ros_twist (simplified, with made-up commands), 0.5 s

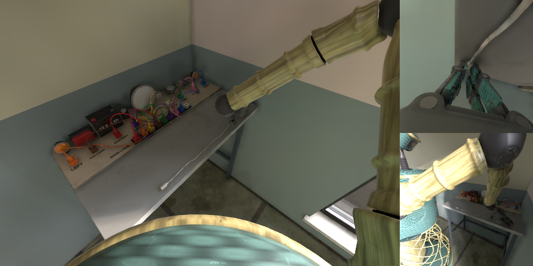R 802 -202 31, 64 -52 -57, 63 77 0, 11. Base. Camera 129 2 567, 68 2 -73, 3 -100 0

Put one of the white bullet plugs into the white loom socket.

twist: {linear: {x: 0.009, y: 0.010, z: 0.070}, angular: {x: 0.22, y: 0.04, z: -0.17}}
gripper: {position: 0.000}
cmd_vel: {linear: {x: 0.000, y: 0.000}, angular: {z: 0.000}}
